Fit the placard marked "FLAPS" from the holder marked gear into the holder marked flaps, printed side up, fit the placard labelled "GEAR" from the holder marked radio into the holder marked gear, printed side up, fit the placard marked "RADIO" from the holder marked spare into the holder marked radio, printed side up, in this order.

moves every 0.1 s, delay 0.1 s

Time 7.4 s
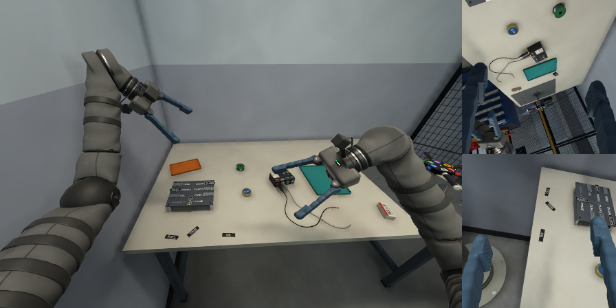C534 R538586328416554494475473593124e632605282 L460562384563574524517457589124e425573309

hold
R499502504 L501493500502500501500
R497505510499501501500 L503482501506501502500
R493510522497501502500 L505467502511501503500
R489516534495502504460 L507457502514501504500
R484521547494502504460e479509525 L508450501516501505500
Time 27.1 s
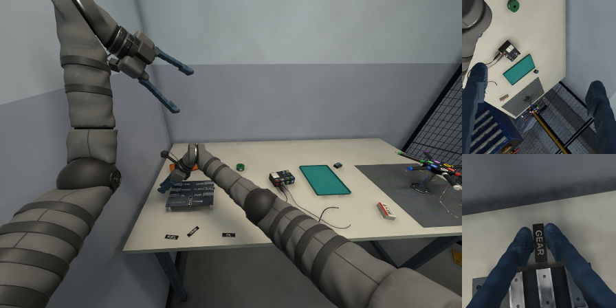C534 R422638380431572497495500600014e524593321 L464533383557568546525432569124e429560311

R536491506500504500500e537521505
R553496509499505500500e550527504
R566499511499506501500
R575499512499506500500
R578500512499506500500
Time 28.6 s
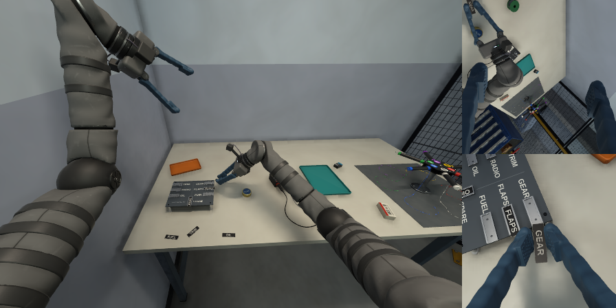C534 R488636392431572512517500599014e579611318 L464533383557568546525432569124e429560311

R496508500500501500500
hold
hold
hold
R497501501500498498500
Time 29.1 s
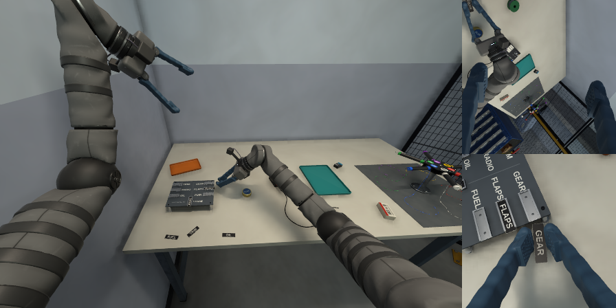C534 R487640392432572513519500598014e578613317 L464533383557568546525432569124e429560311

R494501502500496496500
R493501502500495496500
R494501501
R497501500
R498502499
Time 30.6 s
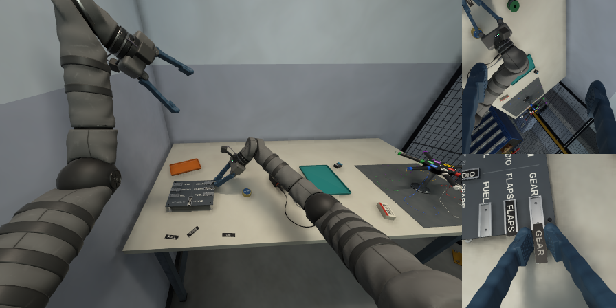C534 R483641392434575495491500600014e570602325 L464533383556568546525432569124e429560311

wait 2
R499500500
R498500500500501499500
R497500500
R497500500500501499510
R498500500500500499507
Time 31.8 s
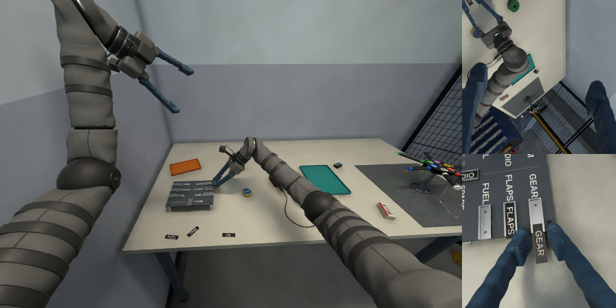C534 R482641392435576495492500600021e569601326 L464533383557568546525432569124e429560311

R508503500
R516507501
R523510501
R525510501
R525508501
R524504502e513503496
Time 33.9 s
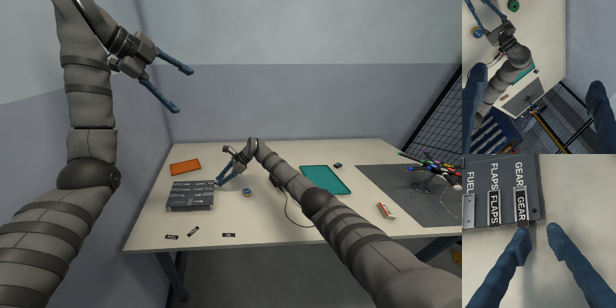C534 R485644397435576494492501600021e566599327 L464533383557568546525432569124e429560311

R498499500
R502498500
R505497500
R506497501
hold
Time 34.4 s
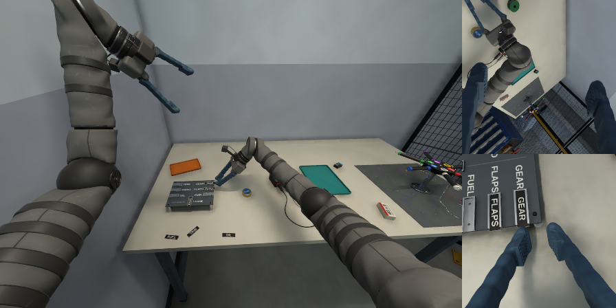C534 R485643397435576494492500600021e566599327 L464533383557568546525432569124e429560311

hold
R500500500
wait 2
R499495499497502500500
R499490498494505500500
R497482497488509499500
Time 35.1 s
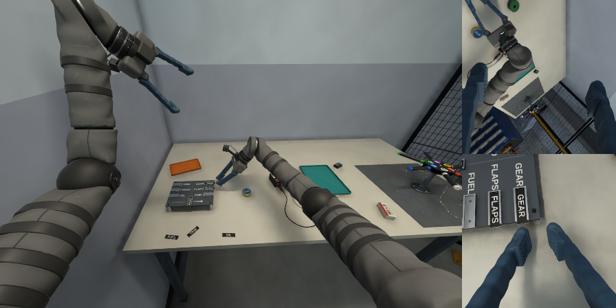C534 R486643397435576494492501600021e567598327 L464533383557568546525432569124e429560311

R494479495482513498500
R489479492477517496500
R483483489473519494500
R478489484472521491500
R473495481471522489500e467488504
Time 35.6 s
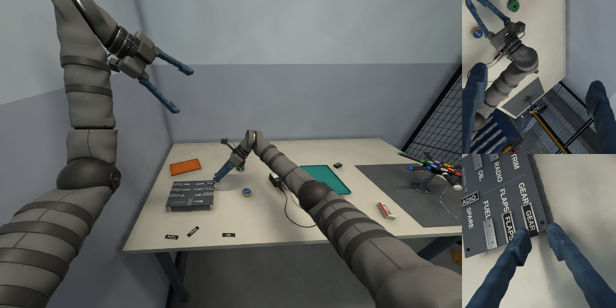C534 R483635395436576487511525596021e563593330 L464533383557568546525432569124e429560311

R470500477472523486500
R467501475474523484500
R466501473477523481500
R466498473480523478500
R467495473483524476500
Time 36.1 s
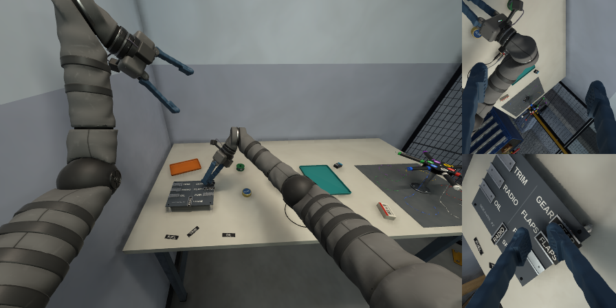C534 R471634386445580476546553571021e550589330 L464533383557568546525432569124e429560311

R469493473486525475500
R473492474489526474500e468479498
R477493475492527474500e470476498
R480497476495526474500e472477498
R484502477497525476500e473480496
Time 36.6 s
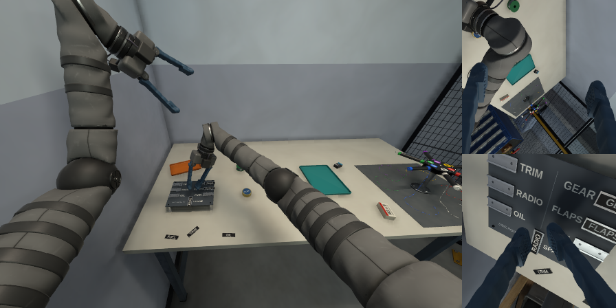C534 R459632375467591475583541538021e536581330 L464533383557568546525432569124e429560311

R488507479499522479500e476486495
R491510482500519483500e480490495
R494510487500514488500e485493496
R496508491500510492500
R498505495500505495500
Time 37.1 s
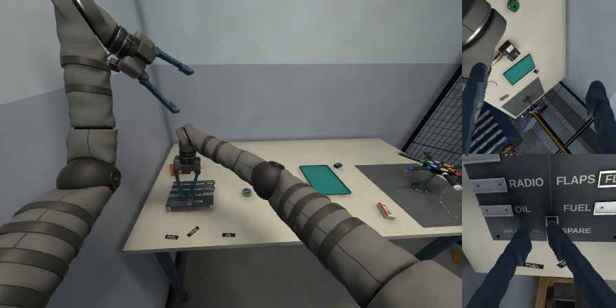C534 R453634366487597480598515510021e527575328 L464533383557568546525432569124e429560311

hold
hold
hold
R500506498
R501511496
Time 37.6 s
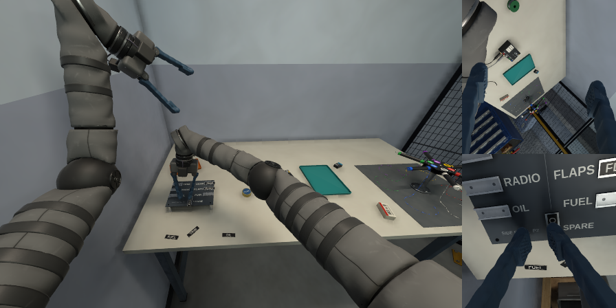C534 R453636365490598480599511505021e526575327 L464533383557568546525432569124e429560311

R501513496
R501511498
R501507498499500500500
R500504497498500500500
R500503493496500500500
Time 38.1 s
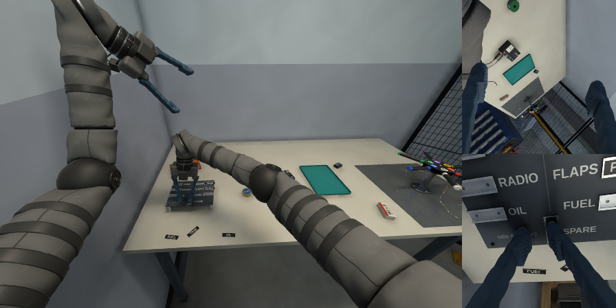C534 R453639364490598480599511505021e526577327 L464533383557568546525432569124e429560311

R500503488493500500500
R501503485491499500500
R501503484490499500500
R501503483490499500500
R500502483490499500500
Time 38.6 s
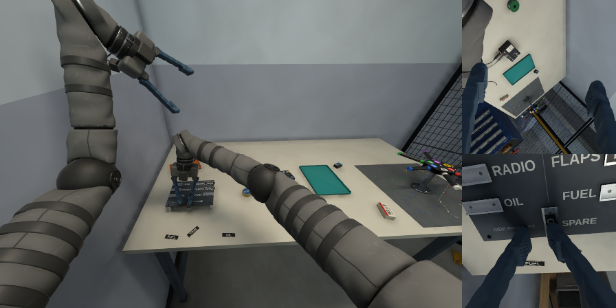C534 R454639361491596472599511505021e525577327 L464533383557568546525432569124e429560311

R500499486
R501497490494499500500
R509496492492499500500
R516497493489499500500
R515501494490499500500
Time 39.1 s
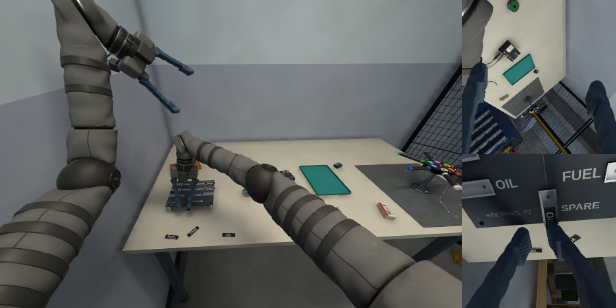C534 R454638355492592462599511506021e524576326 L464533383557568546525432569124e429560311

R510506496
R503509497
R500510499
R500508500
hold
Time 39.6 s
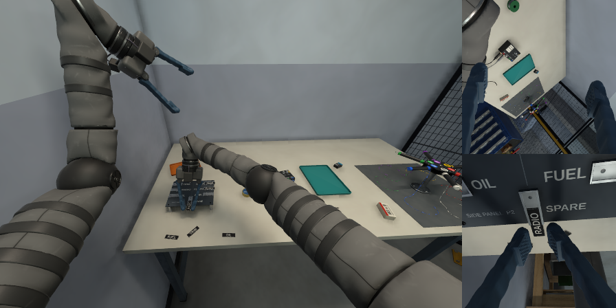C534 R458640354492589454599511505021e524577326 L464533383557568546525432569124e429560311

R500502500
hold
hold
hold
R500500500500500500492
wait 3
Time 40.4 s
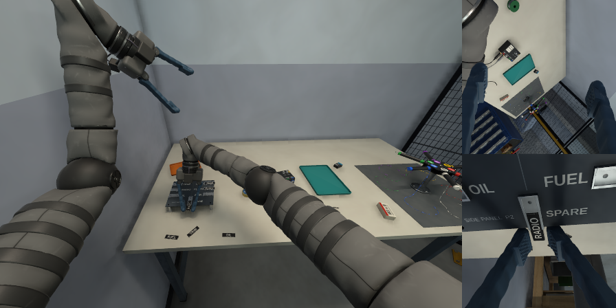C534 R458642354492589454599511505021e523578326 L464533383557568546525432569124e429560311

hold
hold
R500500499
R500500497
R501500495
R501500494
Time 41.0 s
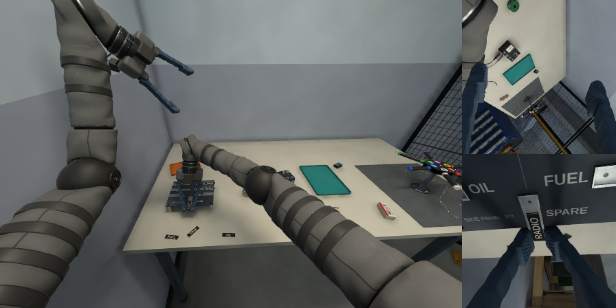C534 R458641353492589454599511505014e524578326 L464533383557568546525432569124e429560311

R501500493
R500500491
R500500491
R501500491
R500500490
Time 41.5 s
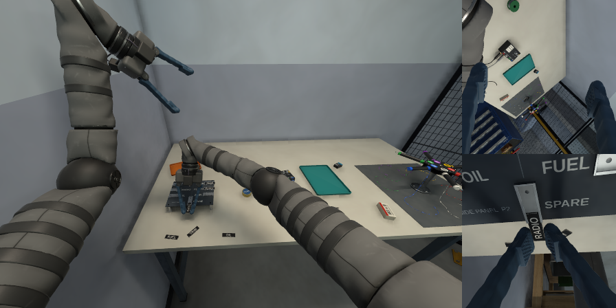C534 R458641351492589455599511505014e528580327 L464533383557568546525432569124e429560311

R501500490
R500498490499502500500
R500496491499505500500
R499491494500511500500
R497485498500517500500
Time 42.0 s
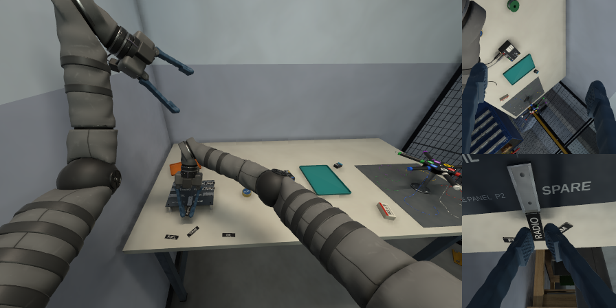C534 R458641347492589454599511504014e532583328 L464533383557568546525432569124e429560311

R492482505500523500500
R484485512500528500500
R476490519500532500500e497513495
R470495524500535501500
R467498528500538501500
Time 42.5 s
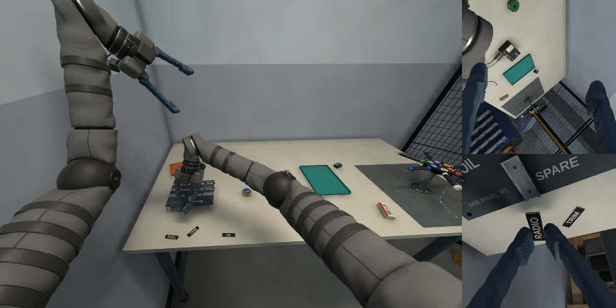C534 R454635349478589460595511472014e537586329 L464533383557568546525432569124e429560311

R466500529500539501500e490509494
R466500530500540500500e490506495
R466499530500540501500e490502496
R467499531501540501500e489501496
R467499531501540501500e488497497
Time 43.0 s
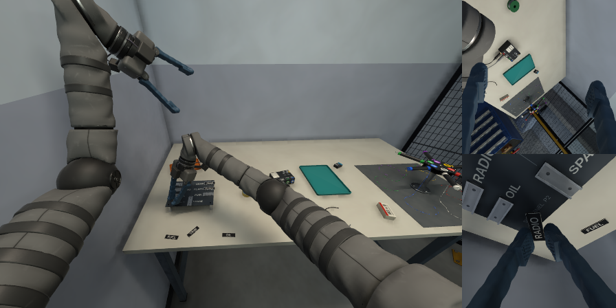C534 R441635360461589476568510427014e532589326 L464533383557568546525432569124e429560311

R467499531501540501500e485492497
R467499531501540501500e482488497
R468500530501538501500e478484496
R470499529502536500500e475480495
R474500526502532500500e474479493
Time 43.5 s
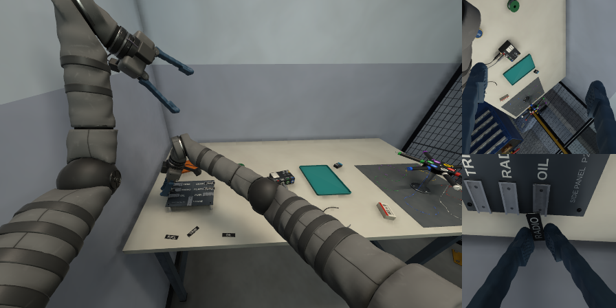C534 R428635373454589500519510402014e525586324 L464533383557568546525432569124e429560311

R479501522502527500500e475482492
R485506517501520501500
R489512513501513500500
R494515508
R499516505501503500500
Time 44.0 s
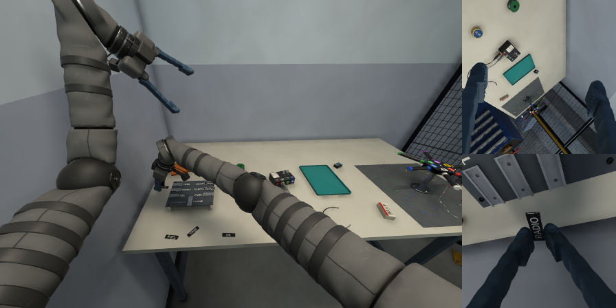C534 R419636381457589517483511402014e515579321 L464533383557568546525432569124e429560311

R502513502
hold
hold
hold
hold
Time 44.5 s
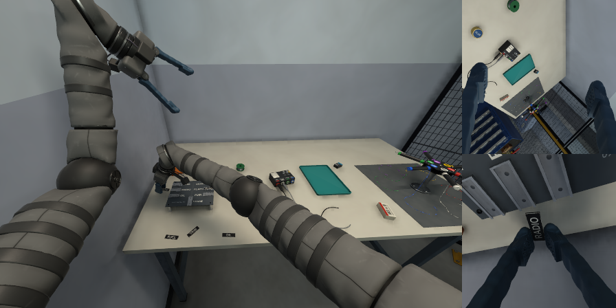C534 R419641382457589519481511403014e513581320 L464533383557568546525432569124e429560311

R502501500500499500500
R503501499
R504501499
R504501499500499500500
R503501500
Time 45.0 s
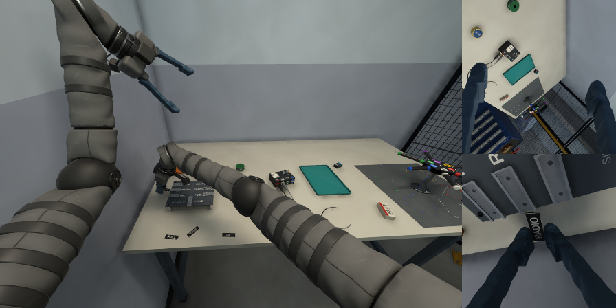C534 R420641382457589518482511402014e515582320 L464533383557568546525432569124e429560311

R501502500
R501502502
R501501503500499500500
R501500501500495500500
R502499498500490500500
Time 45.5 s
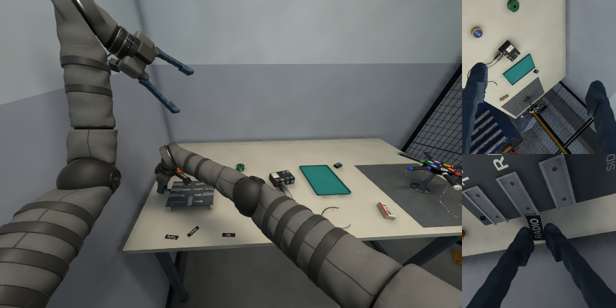C534 R421642382457589518483511402014e515582320 L464533383557568546525432569124e429560311

R504500494500484499500
R505500492500481499500
R504499493500484500500
hold
R501500498
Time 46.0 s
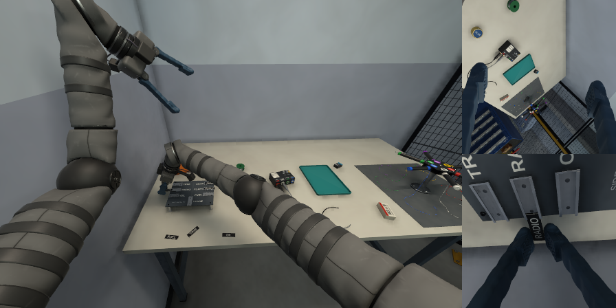C534 R422642380455589509503512401014e516581321 L464533383557568546525432569124e429560311

hold
hold
hold
R504500500
R508499500500500501500
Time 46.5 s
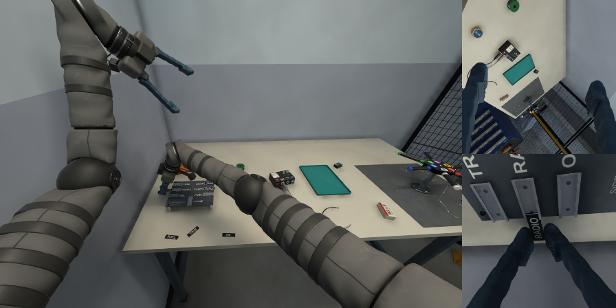C534 R422642380454589508505512401014e516581321 L464533383557568546525432569124e429560311

R512499500
R513500500
R510500500
R506500500499500500507
hold
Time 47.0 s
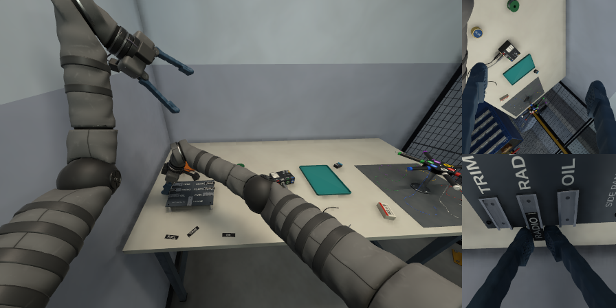C534 R426642380453588508505512401014e523584324 L464533383557568546525432569124e429560311

hold
hold
R499500500
R493500500
R487500499
R482500499
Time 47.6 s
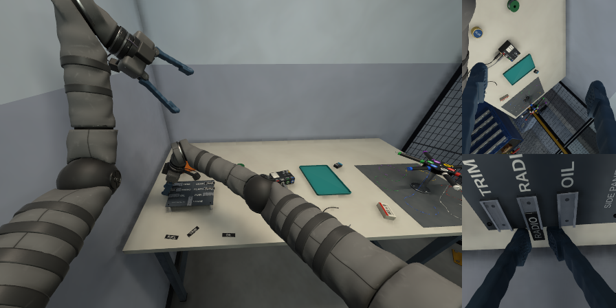C534 R426642380454588507505511401021e522583324 L464533383557568546525432569124e429560311

R482500499
R486500495501500500500
R492500490
R497500488
R502500489
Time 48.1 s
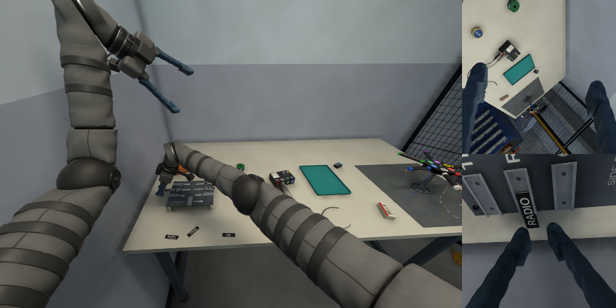C534 R420641378454588508505511401021e515581321 L464533383557568546525432569124e429560311

R508500492
R515500496
R517500499
R516500499
R512500500
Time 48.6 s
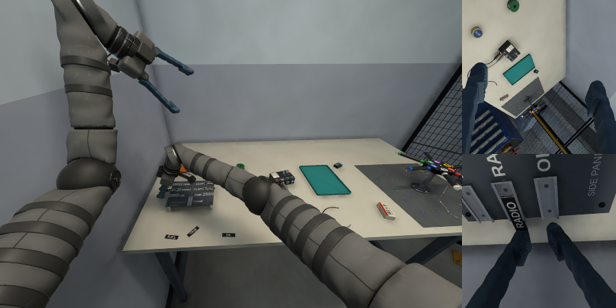C534 R423641376454588508505512401021e523585324 L464533383557568546525432569124e429560311

R508500500
R504499500
hold
R498498500
R495497500
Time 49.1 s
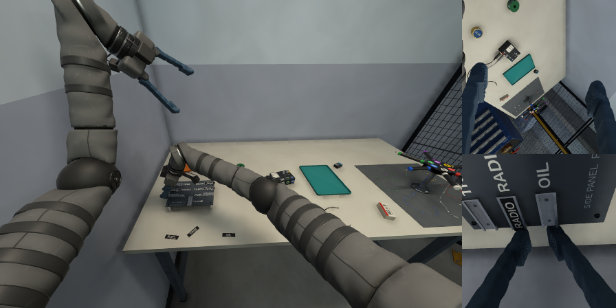C534 R427641375453588508505512401021e527586325 L464533383557568546525432569124e429560311

hold
R496498500
hold
hold
hold
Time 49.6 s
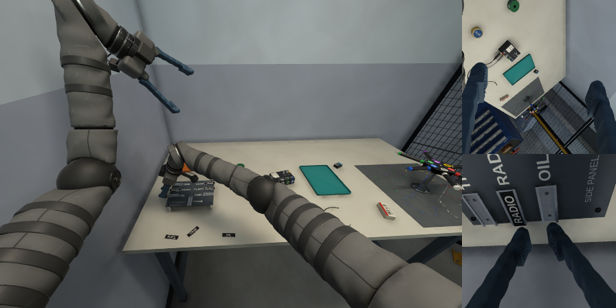C534 R425640375454588508505512401021e525585325 L464533383557568546525432569124e429560311

hold
R500494500
R500486499
R503476498
R507470495500500500539
R515466492
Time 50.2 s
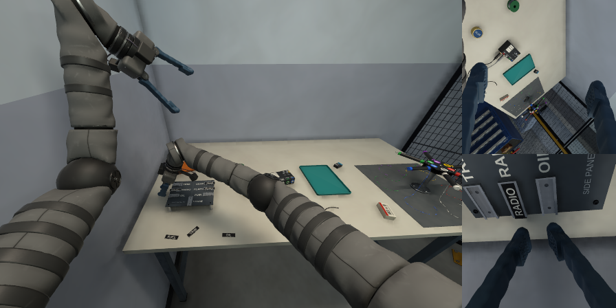C534 R425637375453588508505512401021e526583326 L464533383557568546525432569124e429560311

R523464488
R530463485e539495513
R534463483
R533466484
R528470486
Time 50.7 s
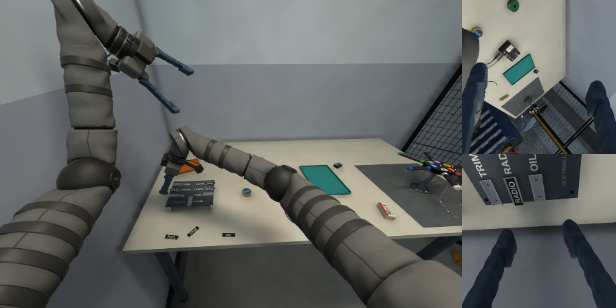C534 R434622371453588509505512401060e539580331 L464533383557568546525432569124e429560311

R521478489
R514485492
R509492496
hold
hold
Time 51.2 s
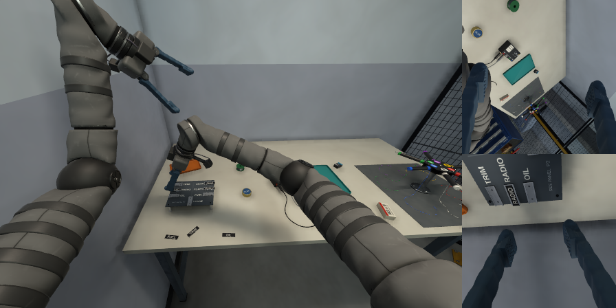C534 R443613366453588508505512401060e549578333 L464533383557568546525432569124e429560311

hold
hold
hold
hold
hold
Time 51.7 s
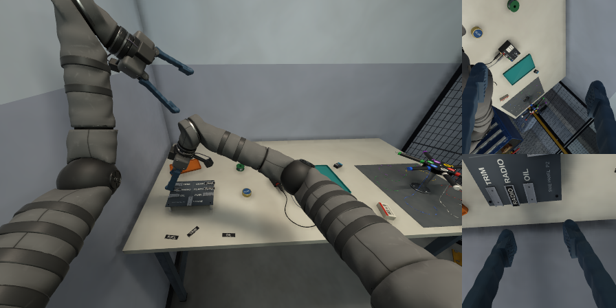C534 R443613366453588508505512401060e549578333 L464533383557568546525432569124e429560311

hold
hold
hold
hold
hold
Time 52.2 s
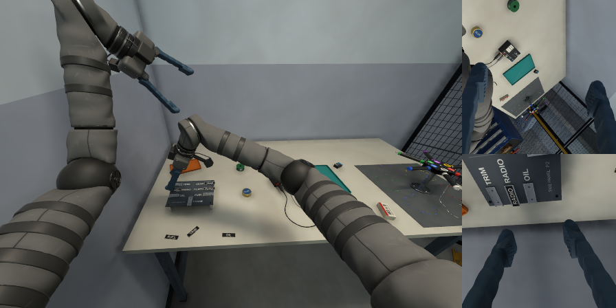C534 R443613366453588508505512401060e549578333 L464533383557568546525432569124e429560311

done
